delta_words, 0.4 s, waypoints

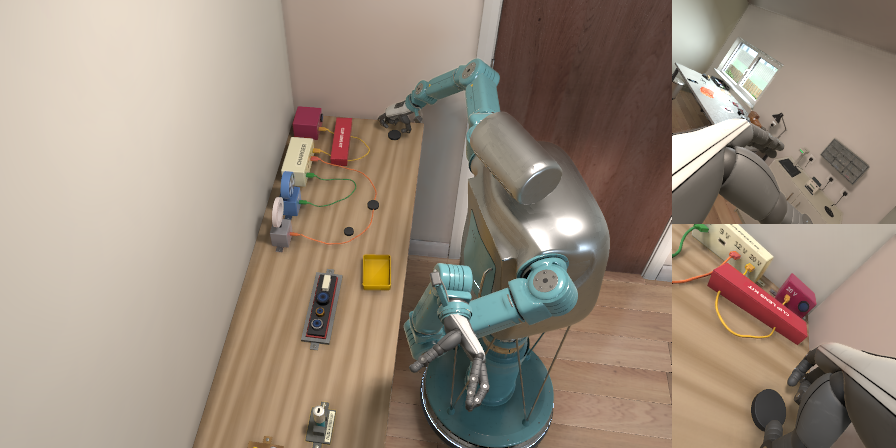R 141 1664 1832, -1 100 0, -91 -1 41, 31, tips 16 15 107, 16 79 108, 6 44 74. L 144 1130 565, -61 16 -78, -78 4 62, 96, tips 15 12 123, 21 -106 124, 4 -106 125. Base. Camera 1691, -3 77 64, 100 4 0

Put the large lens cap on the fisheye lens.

R right 1 down 25 away 2 tipaway 0 close 1t500500500i500500500m500500499 L right 0 B500500500
